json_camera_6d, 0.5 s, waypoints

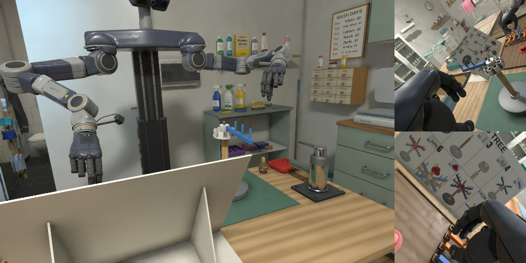R -286 140 628, 0 100 10, 47 9 -88, 16, tips 15 31 124, 23 62 126, 6 63 126, -10 40 66, -22 39 60. L 272 -139 871, -13 99 -7, 49 13 86, 40, tips 15 -19 125, 24 -74 125, 6 -74 125, -10 -40 66, -21 -39 59. Base. Camera 402, -5 -97 -23
{"right": {"position": [-0.286, 0.140, 0.628], "rotation": [0.883, -0.045, 0.468, 0.470, 0.085, -0.878], "gripper": 0.016, "thumb": [0.015, 0.031, 0.124], "index": [0.023, 0.062, 0.126], "middle": [0.006, 0.063, 0.126], "ring": [-0.010, 0.040, 0.066], "little": [-0.022, 0.039, 0.060]}, "left": {"position": [0.272, -0.139, 0.871], "rotation": [-0.864, -0.075, 0.498, 0.487, 0.126, 0.864], "gripper": 0.040, "thumb": [0.015, -0.019, 0.125], "index": [0.024, -0.074, 0.125], "middle": [0.006, -0.074, 0.125], "ring": [-0.010, -0.040, 0.066], "little": [-0.021, -0.039, 0.059]}, "base": [0.000, 0.000, 0.000]}

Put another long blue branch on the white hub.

{"right": {"position": [-0.333, 0.214, 0.622], "rotation": [0.934, -0.009, 0.356, 0.353, 0.147, -0.924], "gripper": 0.017, "thumb": [0.015, 0.031, 0.124], "index": [0.023, 0.062, 0.126], "middle": [0.006, 0.063, 0.126], "ring": [-0.010, 0.040, 0.066], "little": [-0.021, 0.039, 0.060]}, "left": {"position": [0.271, -0.139, 0.871], "rotation": [-0.864, -0.075, 0.498, 0.487, 0.126, 0.864], "gripper": 0.039, "thumb": [0.015, -0.019, 0.125], "index": [0.024, -0.074, 0.125], "middle": [0.006, -0.074, 0.126], "ring": [-0.010, -0.040, 0.066], "little": [-0.021, -0.039, 0.059]}, "base": [0.000, 0.000, 0.000]}
